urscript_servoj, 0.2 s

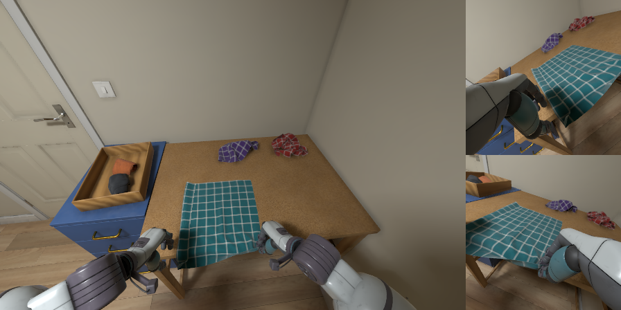R joints -1 37 -18 138 16 -66 44, 412 -138 831, -1 29 -96, 100 3 0, 0, tips 20 51 153, 30 63 155, 6 60 154. L joints 15 64 -38 143 11 -66 63, 407 197 867, 4 -9 -100, -99 13 -5, 35, tips 21 -31 153, 30 -85 154, 6 -86 154. Torso joints 524. Base. Head -6 41. Camera 165 -8 1507, 75 -8 -66, -10 -99 0
servoj([-0.0256, 0.6427, -0.3157, 2.4118, 0.2802, -1.1558, 0.7708]) # right
rq_move(255) # right
set_thumb([0.020, 0.051, 0.153]) # right
set_index([0.030, 0.063, 0.155]) # right
set_middle([0.006, 0.060, 0.154]) # right
servoj([0.2542, 1.1143, -0.6700, 2.5040, 0.1927, -1.1432, 1.1032]) # left
rq_move(181) # left
set_thumb([0.021, -0.031, 0.153]) # left
set_index([0.030, -0.085, 0.154]) # left
set_middle([0.006, -0.086, 0.154]) # left
set_torso([0.524])
set_base([0.000, 0.000, 0.0000])
set_head([-0.1009, 0.7203])

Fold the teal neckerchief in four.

servoj([-0.0253, 0.6428, -0.3157, 2.4118, 0.2803, -1.1575, 0.7710]) # right
set_thumb([0.024, 0.078, 0.142]) # right
set_index([0.029, 0.043, 0.147]) # right
set_middle([0.007, 0.054, 0.150]) # right
servoj([0.2731, 1.1506, -0.6571, 2.5115, 0.2452, -1.1210, 1.0742]) # left
rq_move(177) # left
set_thumb([0.021, -0.029, 0.153]) # left
set_index([0.030, -0.086, 0.154]) # left
set_base([0.000, 0.000, 0.0001])
